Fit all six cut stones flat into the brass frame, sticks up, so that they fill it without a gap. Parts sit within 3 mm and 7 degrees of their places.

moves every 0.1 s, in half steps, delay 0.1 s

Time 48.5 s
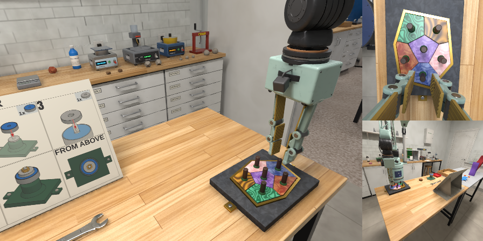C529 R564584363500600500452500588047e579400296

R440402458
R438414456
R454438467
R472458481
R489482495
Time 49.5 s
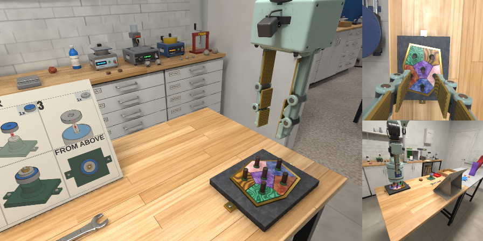C529 R550561353500600500452500588049e576390277

hold
hold
hold
hold
hold
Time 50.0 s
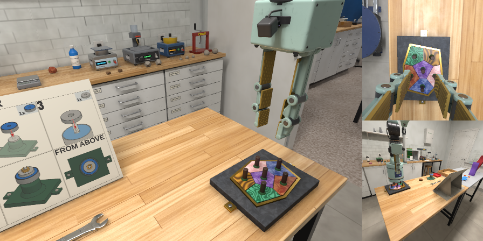C529 R550561353500600500452500588049e576390277

hold
hold
hold
hold
hold
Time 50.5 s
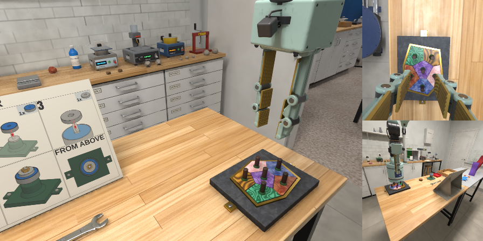C529 R550561353500600500452500588049e576390277

done
